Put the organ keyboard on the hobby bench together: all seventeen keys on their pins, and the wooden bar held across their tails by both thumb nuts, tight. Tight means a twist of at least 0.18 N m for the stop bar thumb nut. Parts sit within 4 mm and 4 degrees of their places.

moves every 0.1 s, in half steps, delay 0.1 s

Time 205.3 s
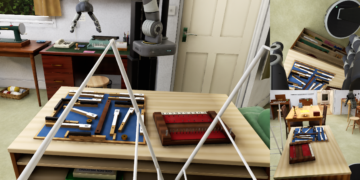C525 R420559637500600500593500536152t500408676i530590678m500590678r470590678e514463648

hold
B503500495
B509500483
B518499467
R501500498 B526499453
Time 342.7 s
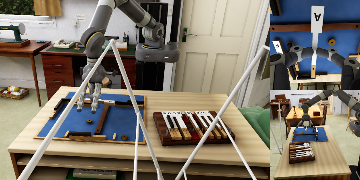C525 R463614480500600500491500400005t500485658i530626656m500512660r470626656e479503569

R609500481500448500500
R609498481501448498500
R607498480501448498500
R607500482500448500500
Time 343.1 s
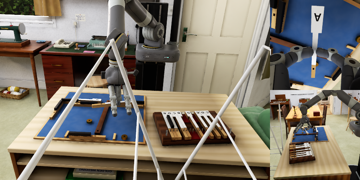C525 R487613476500600500532500405005t500485658i530626656m500512660r470626655e484501565

R607500482500450500500
R608500483501450498500e529508474
R607500482500448500500e527512473
R605500481498448499500
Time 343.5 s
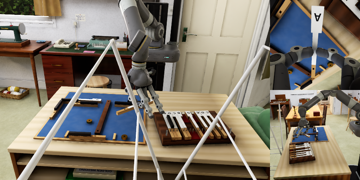C525 R511614471500600500566501425005t500485658i530626656m500512660r470626655e492501559

R609500481498448499500
R609500481500448500500
R607500480500448500500
R606500479500448500500
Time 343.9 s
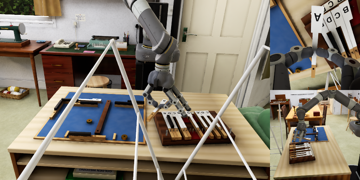C525 R536614467499600500591501458005t500485658i530626656m500512660r470626655e501504552

R605500481500450500500e548526467
R604500483500452500500e548530467
R587512486500458500500
R568522489498466499500
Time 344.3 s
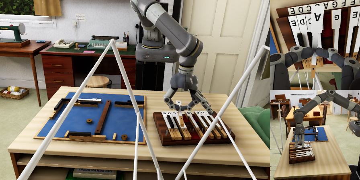C525 R559614463499600500600501496005t500485658i530626656m500512660r470626655e512510544

R543524493498480499500
R519518496498490499500
R505508498
hold
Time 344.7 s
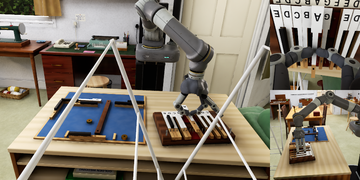C525 R567619461499600499599501510005t500485658i530626656m500512660r470626655e518515540

hold
hold
R500502500503500499500
R500506500
R499510502
